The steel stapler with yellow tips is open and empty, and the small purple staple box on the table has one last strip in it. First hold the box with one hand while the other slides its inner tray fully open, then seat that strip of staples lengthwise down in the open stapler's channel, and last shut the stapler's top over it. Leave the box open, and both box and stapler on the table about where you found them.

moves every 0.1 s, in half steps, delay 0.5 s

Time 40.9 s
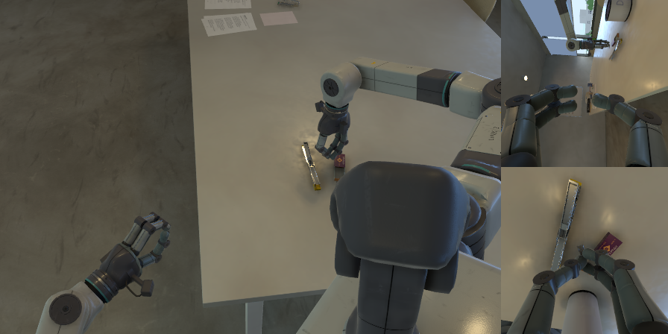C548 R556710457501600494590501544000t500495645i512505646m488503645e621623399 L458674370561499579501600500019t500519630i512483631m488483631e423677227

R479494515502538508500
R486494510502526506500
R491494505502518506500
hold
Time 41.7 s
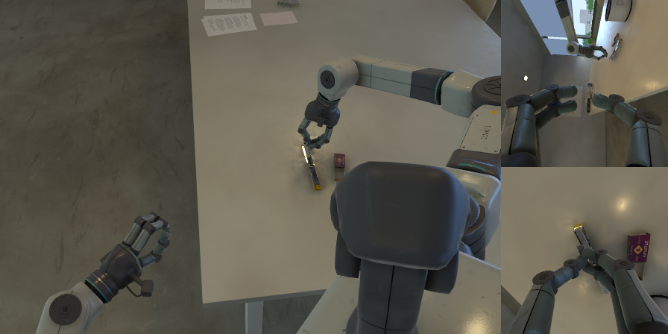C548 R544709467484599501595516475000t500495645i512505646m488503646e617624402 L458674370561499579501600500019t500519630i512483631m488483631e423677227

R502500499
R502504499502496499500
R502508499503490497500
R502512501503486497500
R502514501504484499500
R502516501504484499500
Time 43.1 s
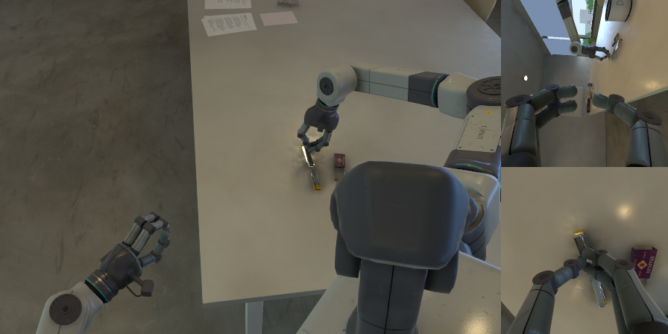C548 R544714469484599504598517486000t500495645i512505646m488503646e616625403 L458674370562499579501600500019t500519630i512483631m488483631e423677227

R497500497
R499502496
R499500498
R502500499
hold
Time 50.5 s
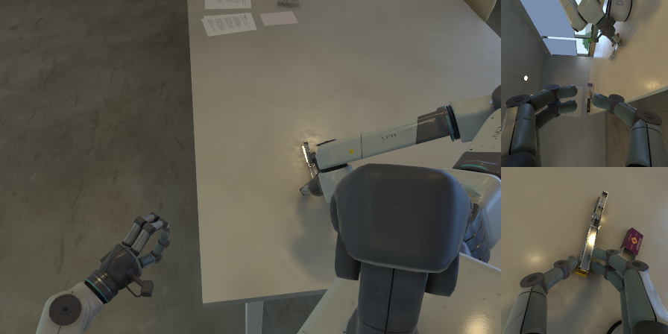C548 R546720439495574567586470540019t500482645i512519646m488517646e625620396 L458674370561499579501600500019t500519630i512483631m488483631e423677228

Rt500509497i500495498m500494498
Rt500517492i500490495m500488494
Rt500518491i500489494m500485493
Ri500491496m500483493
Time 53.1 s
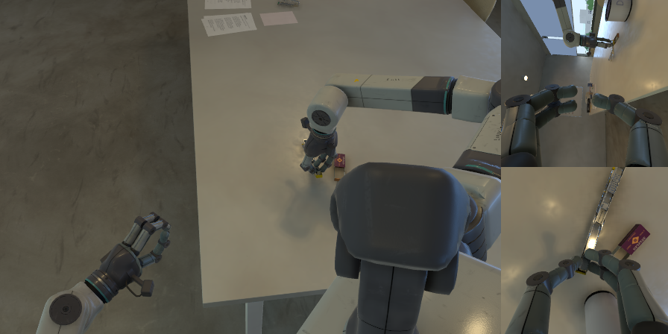C548 R546710444504600509584492553005t500488645i512508644m488512646e623621398 L458674370561499579501600500019t500519630i512483631m488483631e423677227

R495488518467500495500t500504499m500493498
R496492516474500495500
R497492511480500496500
R499494504487500498500
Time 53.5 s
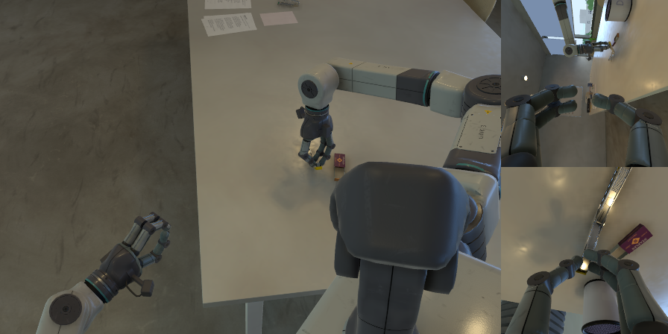C548 R545707448509598481584503554003t500489645i512507644m488512646e614626404 L458674370561499579501600500019t500519630i512483631m488483631e423677227

R500496500493500498500
hold
hold
Ri500500501
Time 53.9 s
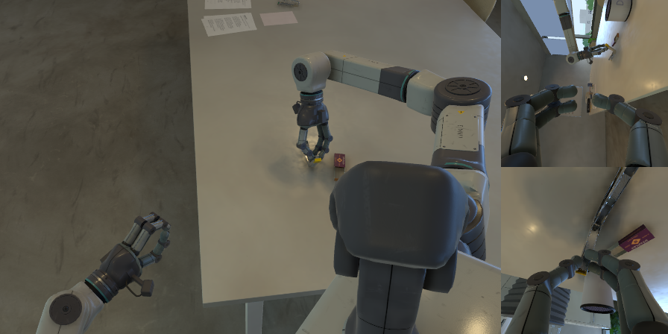C548 R544705452512590459584512552004t500489645i512508644m488512646e602631410 L458674370561499579501600500019t500519630i512483631m488483631e423677227

hold
hold
R502496499t500503499
R502498499m500494498
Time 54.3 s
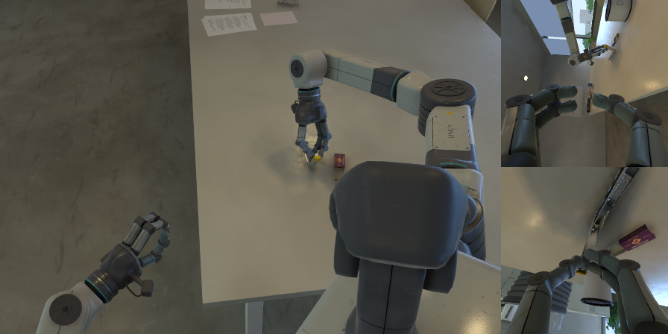C548 R544705453513587453585515551004t500489645i512508644m488512646e598633412 L458674370561499579501600500019t500519630i512483631m488483631e423677227

Ri500501500
hold
Rt500503499
Rm500495498
R500496500498500499500
R499496504493500498500
R498496509487500498500
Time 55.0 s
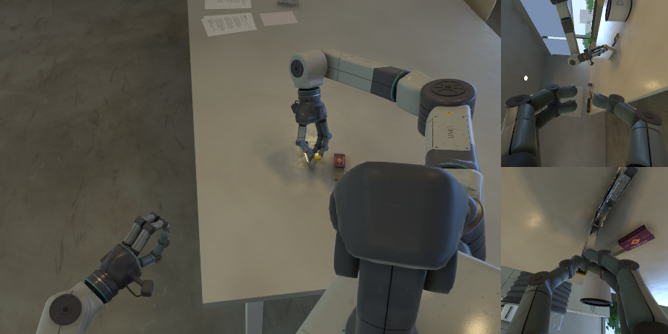C548 R544705453513587453585515551005t500488645i512509645m488512646e598633412 L458674370562499579501600500019t500519630i512483631m488483631e423677227

R499496511480500498500
R497496511478500496500t500504498i500499500m500494498
R497496509480500498500t500505498m500493498
R497496505487500498500t500506497i500498499m500492497
R501498502493500498500t500507497i500497499m500491497
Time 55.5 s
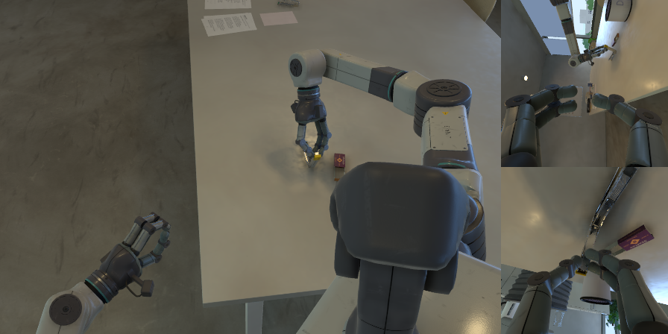C548 R544705454514585450585516550005t500488645i512509645m488512646e596634412 L458674370561499579501600500019t500519630i512483631m488483631e423677227

Rt500506498i500499500m500492497
Rt500502500i500502501m500494498
hold
Rt500503499m500495498
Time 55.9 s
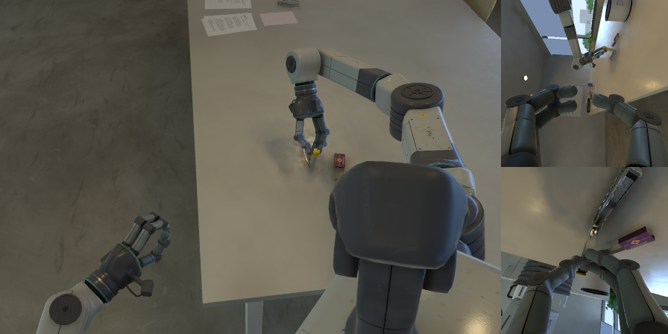C548 R544705456515577438585521548005t500489645i512508645m488512646e585637415 L458674370561499579501600500019t500519630i512483631m488483631e423677227

hold
R501496496t500502499m500498499
Rt500499500i500499500m500500501
R503496497i500501500m500501500
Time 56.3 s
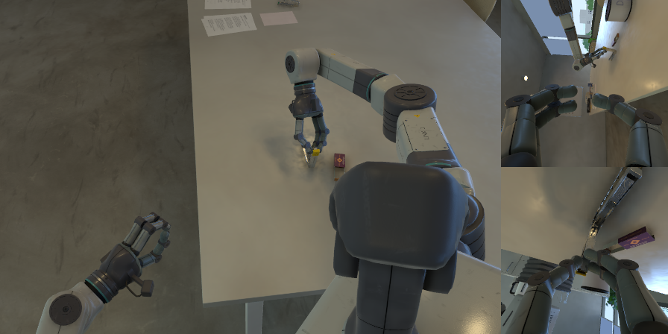C548 R544705457516576436585522547005t500488646i512508645m488512646e582638415 L458674370562499579501600500019t500519630i512483631m488483631e423677227

Rt500498500i500502500m500501500
Rt500498500i500503500m500502499
Rt500497500i500503500m500503500
Rt500492500i500509501m500508500
Ri500509501
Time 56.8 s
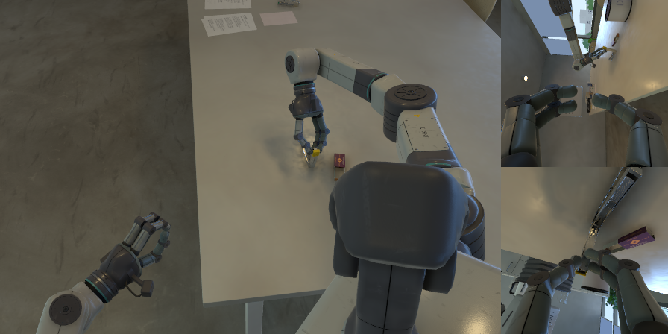C548 R544705457516576437585522547007t500487646i512509645m488513647e582638415 L458674370561499579501600500019t500519630i512483631m488483631e423677227

Ri500508501
Rm500502500
hold
hold
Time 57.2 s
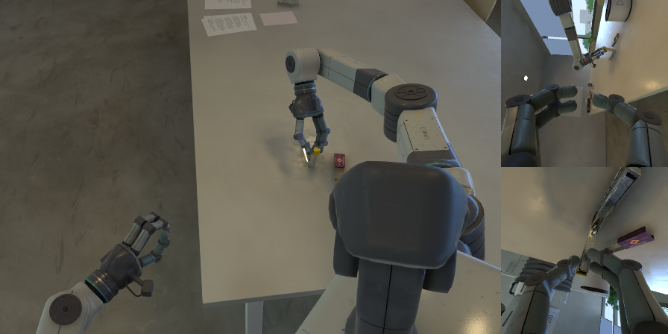C548 R544705457516576437585521547012t500484646i512512645m488515647e582638415 L458674370562499579501600500019t500519630i512483631m488483631e423677227

hold
R505496496
R506496494504502499500
R505496490510508499500
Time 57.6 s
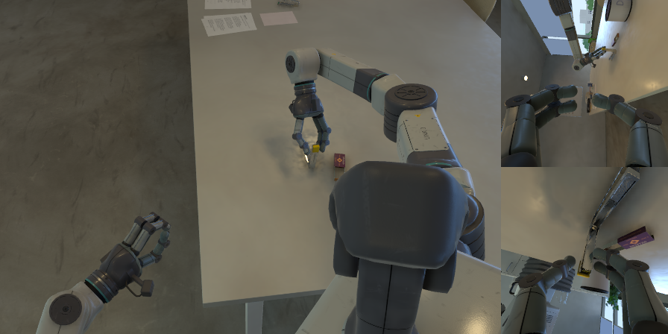C548 R544705457516576437585522547026t500478646i512521647m488521647e582638415 L458674370562499579501600500019t500519630i512483631m488483631e423677227

R505498482520516498500
R508498472533524498500
R509496466539530497500
R507494462541532496500
R504496463541530498500
R502498464544528499500
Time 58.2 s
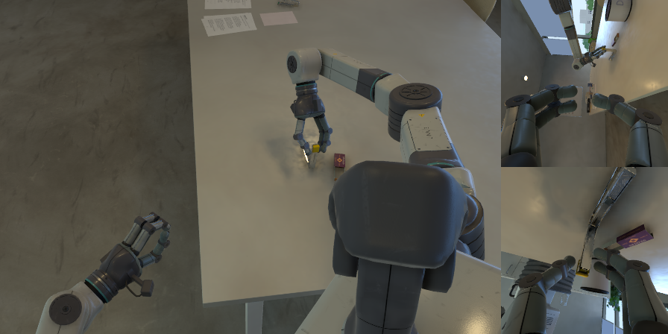C548 R545705456515577439587520546026t500478646i512521647m488521647e586637414 L458674370562499579501600500019t500519630i512483631m488483631e423677227

R495498468544524501500
R484498474541516504500
R476498484535508506500
R479494498526502505500
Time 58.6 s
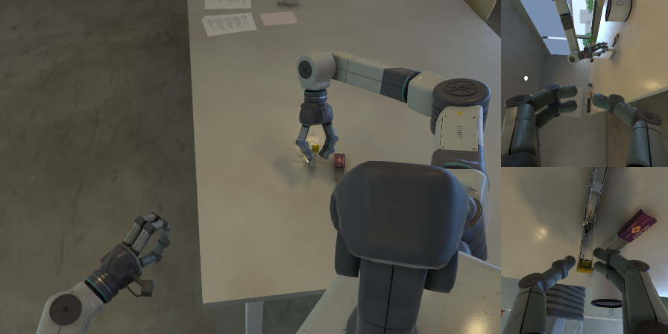C548 R546705451507591459595507532026t500478646i512521647m488521647e606630409 L458674370562499579501600500019t500519630i512483631m488483631e423677227

R485488511515500502500
R490486522
R494486527
R497488530
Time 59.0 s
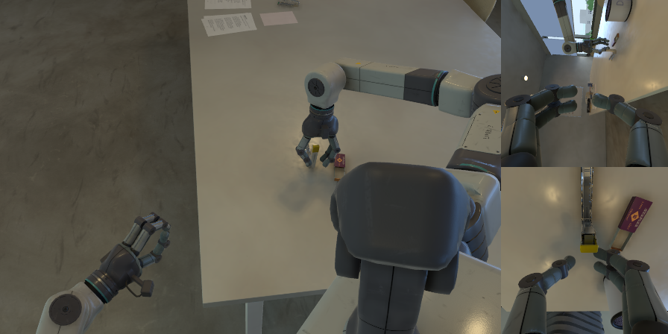C548 R545706445502599488599500517026t500478646i512521647m488521647e619623401 L458674370562499579501600500019t500519630i512483631m488483631e423677227

R497490530
R496494528
R494496529
R496500528
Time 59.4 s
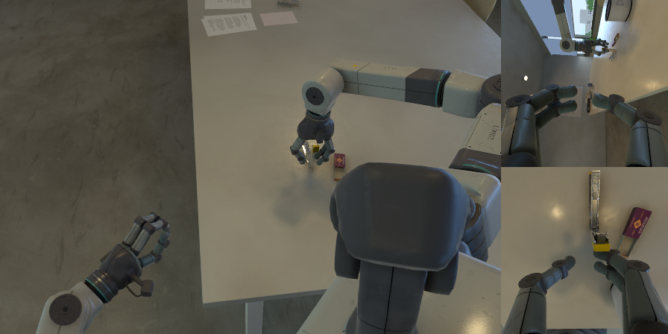C548 R541705448500600500599500516026t500478646i512521647m488521647e619622401 L458674370562499579501600500019t500519630i512483631m488483631e423677227

R497502526
R497502518
R497500509
hold
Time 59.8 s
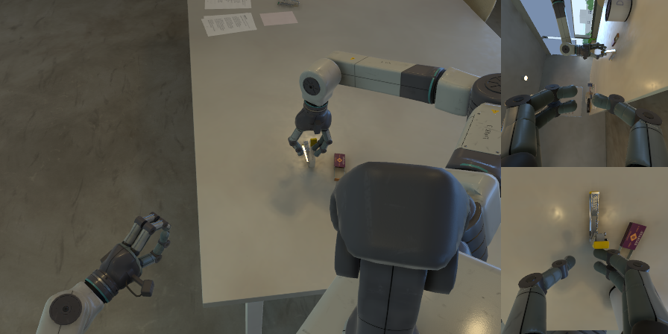C548 R540704454500600500599500516026t500478646i512521647m488521647e616624403 L458674370561499579501600500019t500519630i512483631m488483631e423677227

hold
hold
hold
R502488493t500497500i500503500m500502500
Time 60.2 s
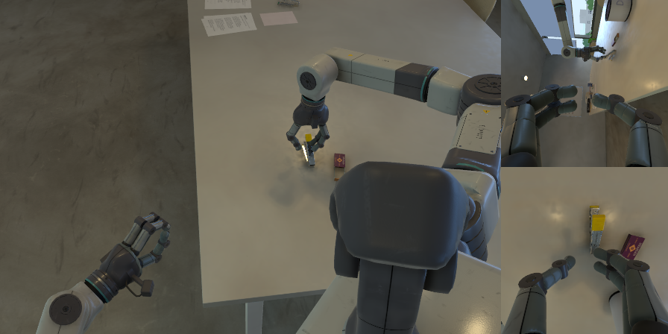C548 R539705460500600500599500516026t500478646i512521647m488521647e613626405 L458674370561499579501600500019t500519630i512483631m488483631e423677227

R502478487t500492500i500508500m500508500
R504462478t500487500i500513500m500513500
R504448472t500486500i500514500m500514500
R506436465
R505430461
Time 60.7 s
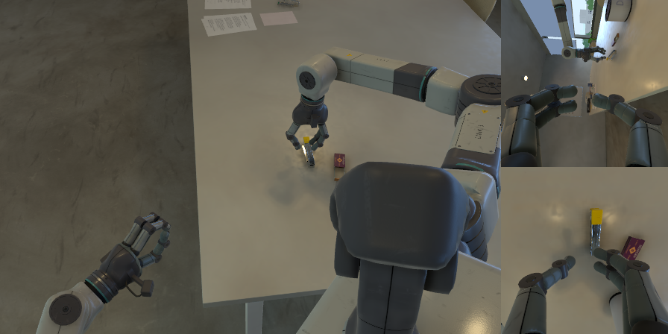C548 R539705461500600500599500516026t500478646i512521647m488521647e613626405 L458674370561499579501600500019t500519630i512483631m488483631e423677227

R505434463
R505444469
R505458475
R501470483500500500500
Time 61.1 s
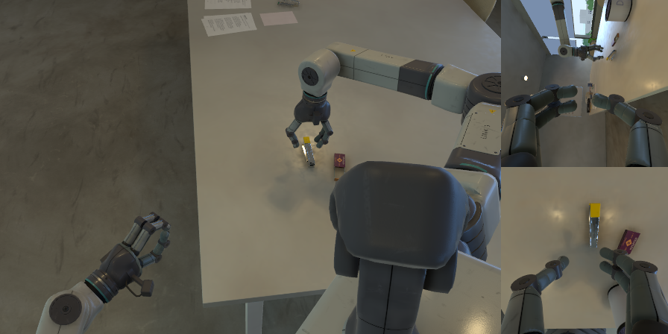C548 R540698457500600500599500516049t500466646i512532647m488533647e616624403 L458674370562499579501600500019t500519630i512483631m488483631e423677227

R502484491
hold
hold
hold
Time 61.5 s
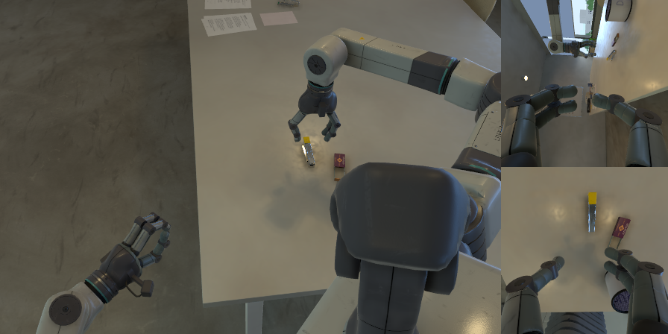C548 R541686450500600500599500516059t500461646i512537647m488537647e621620400 L458674370562499579501600500019t500519630i512483631m488483631e423677227

hold
hold
hold
hold
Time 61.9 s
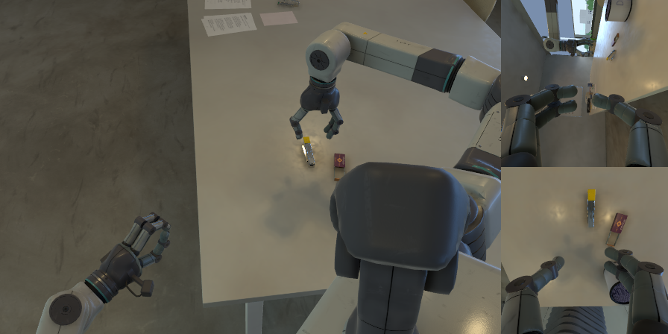C548 R541682448500600500599500516059t500461646i512537647m488537647e622619399 L458674370562499579501600500019t500519630i512483631m488483631e423677227

hold
hold
hold
hold
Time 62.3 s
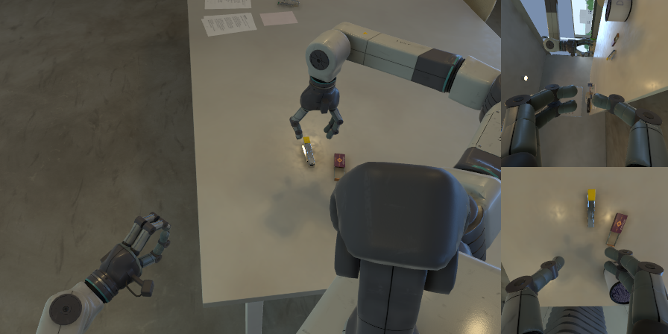C548 R541682448500600500599500516059t500461646i512537647m488537647e622619399 L458674370562499579501600500019t500519630i512483631m488483631e423677227

hold
hold
hold
hold
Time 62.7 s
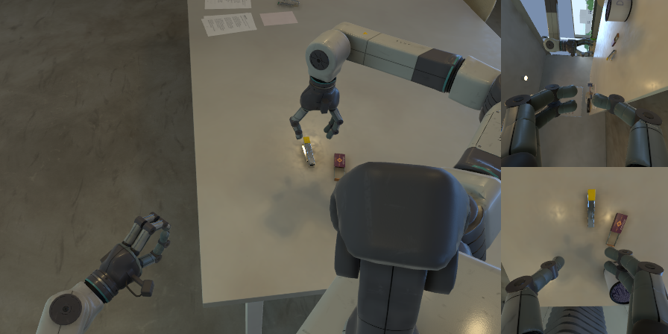C548 R541682448500600500599500516059t500461646i512537647m488537647e622619399 L458674370562499579501600500019t500519630i512483631m488483631e423677227

done
